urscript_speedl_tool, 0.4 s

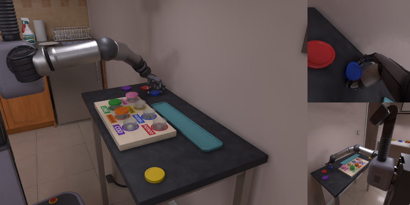R 0 462 1224, 0 100 0, 97 0 23, 56, tips 12 5 104, 20 73 105, 5 74 105, -8 34 55. Base. Camera 1336, -1 40 92, 100 2 0

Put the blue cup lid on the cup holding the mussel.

speedl(in_tool([0.000, 0.000, 0.000, 0.00, 0.00, 0.00]), a=5)
rq_move(127)
set_thumb([0.003, 0.011, 0.000])
set_index([0.000, -0.005, 0.000])
set_middle([0.000, -0.004, 0.000])
set_ring([0.000, 0.000, 0.000])
set_base([0.000, 0.000, 0.000])
